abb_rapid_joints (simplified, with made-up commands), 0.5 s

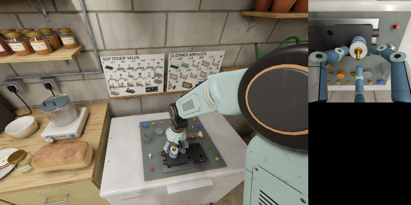R joints -7 12 122 -1 38 -53, 381 46 132, 0 0 -100, 50 87 1, 52, tips 0 -35 147, 30 16 147, -30 17 147. Torso joints 291. Base. Camera 56 197 704, 77 -12 -63, -15 -99 0
MoveAbsJ [-6.7,12.2,122.3,-1.0,38.4,-52.6], v10, fine, tool0;
g_MoveTo 52.3;
Set_thumb [0.0,-34.7,146.5];
Set_index [29.8,16.2,146.7];
Set_middle [-29.5,16.6,146.6];
Set_torso [291.2];
Set_base [0.0,0.0,0.0];

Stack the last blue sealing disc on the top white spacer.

MoveAbsJ [-10.8,23.7,102.3,-1.5,47.1,-48.4], v300, fine, tool0;
g_MoveTo 55.2;
Set_thumb [0.0,-36.0,146.5];
Set_index [31.5,17.2,146.8];
Set_middle [-31.5,18.0,146.6];
Set_base [-0.1,0.0,0.0];
